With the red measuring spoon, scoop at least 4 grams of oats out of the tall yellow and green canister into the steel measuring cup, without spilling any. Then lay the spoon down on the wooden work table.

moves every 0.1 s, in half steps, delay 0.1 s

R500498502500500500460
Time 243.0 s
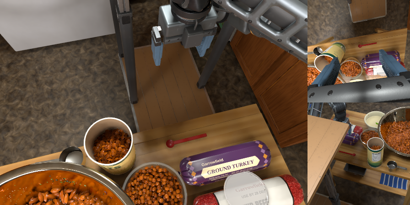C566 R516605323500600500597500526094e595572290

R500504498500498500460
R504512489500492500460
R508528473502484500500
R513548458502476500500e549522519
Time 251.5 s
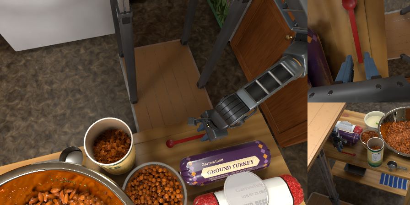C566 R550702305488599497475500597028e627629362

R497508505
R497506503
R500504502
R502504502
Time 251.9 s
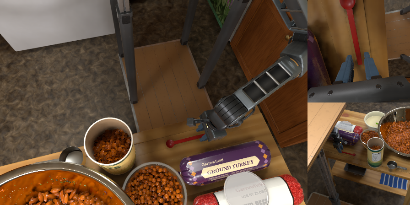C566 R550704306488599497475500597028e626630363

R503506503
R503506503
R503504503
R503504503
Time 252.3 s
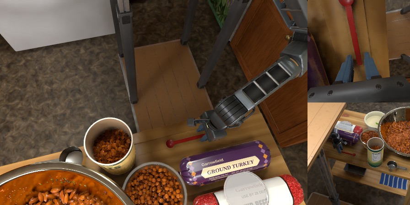C566 R551706306488599497475500597028e626630363

R503506503
R503506503
R502504502
R502504502
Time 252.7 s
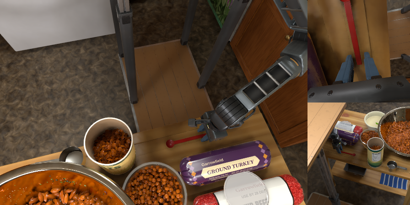C566 R552708306488599497475500597028e627630364

R504504501
R504504501
R500498502
hold
hold
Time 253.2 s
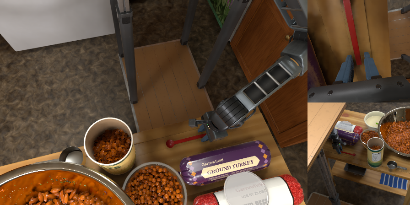C566 R553708306488599497475500597028e627630364

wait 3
R498496500
R498496500500500500472
hold
hold
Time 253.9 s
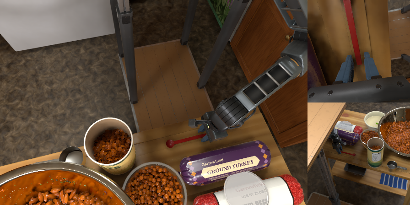C566 R553708306488599497475500597028e627630364

hold
hold
hold
hold
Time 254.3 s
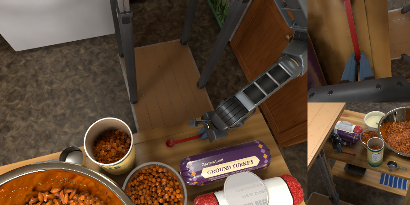C566 R553708306488599497475500597010e627630364

hold
hold
hold
R500498502500500500512
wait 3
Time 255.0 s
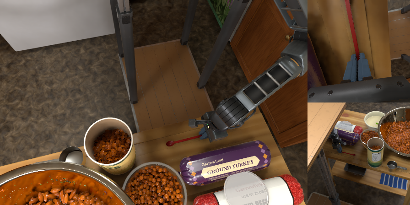C566 R553708306488599497475500597008e627630364

hold
hold
hold
hold
R498500502
hold
R500498502
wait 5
R498498502500500500497
hold
hold
hold
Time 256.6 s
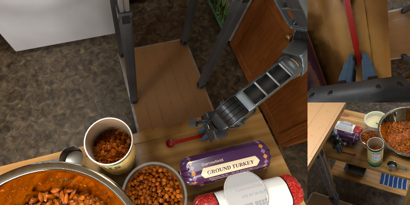C566 R553708306488599497475499597019e627630364

hold
R498498500498500500497
hold
R500498502500500500497
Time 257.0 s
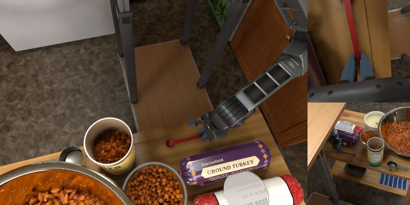C566 R553708306488599497475500597014e627630364

hold
hold
hold
hold
R498498500500500500494
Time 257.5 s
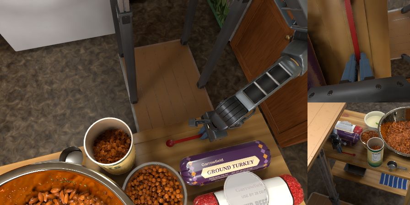C566 R553708306488599497475500597012e627629364

R498498500500500500494
hold
hold
R500488502
R498476502
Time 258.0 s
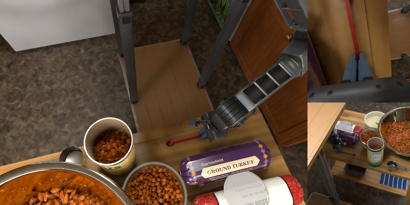C566 R553708306488599497475500597008e627630364

R492454500501500496500
R486432499501500494500e501494478
R478412497502500492500e495498466
R472402496503500488500e487500446
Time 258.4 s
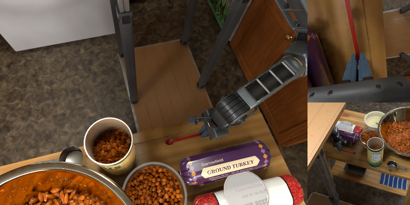C566 R551699306490599498474500597008e628628361

R470398496503500486500
R470396496503500486500e491470400
R468396495503500486500e498434369
R468398495503500486500e493408353
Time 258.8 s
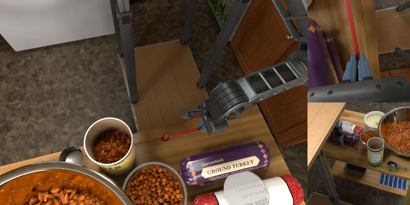C566 R545677305499600500474500597008e626625345

R468398495505500487500e481392353
R466398497504500489500e468378362
R464396496504500489500e458358370
R464400494505500487500e445348384
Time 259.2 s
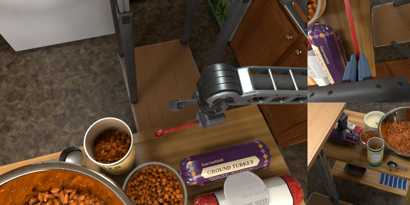C566 R539655303509600502474501597008e622602314

R457404493505500485500e429338395
R445412490505498485500e411346411
R426434484504498482500
R412458479504500482500
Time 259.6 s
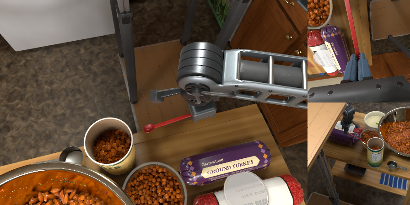C566 R529634301520598505474500597008e606567290

R405474477506500481500e358440445
R405482475507500479500e352434458
R409488478507500475500e351442472
R418492482509500469500e346452485
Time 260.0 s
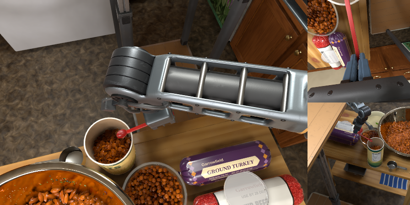C566 R509627295536593509474500596008e575554277

R434500486507500467500e353466497
R453510490507500467500e376484506
R463518492507500467500e383500512
R467524493509500467500e386512516
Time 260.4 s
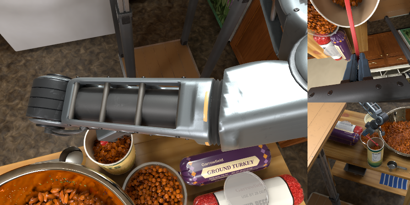C566 R495628291558580516474500596008e543547276

R469532493509500469500e395522520
R471536494506500473500
R478528495505500478500
R488516499503500488500
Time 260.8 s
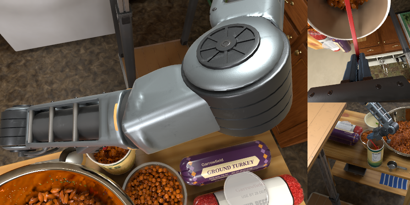C566 R487635289575563521473500596008e520553280

hold
R502500502
R502496500498502500500
hold
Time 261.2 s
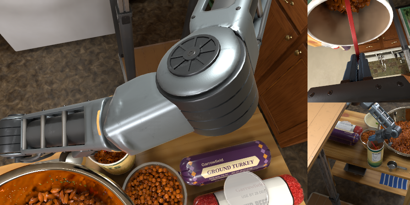C566 R485638288578558522473500596008e516557281

R502498502500500500500
R502502502
R500510502500500498500
R500520502501500496500
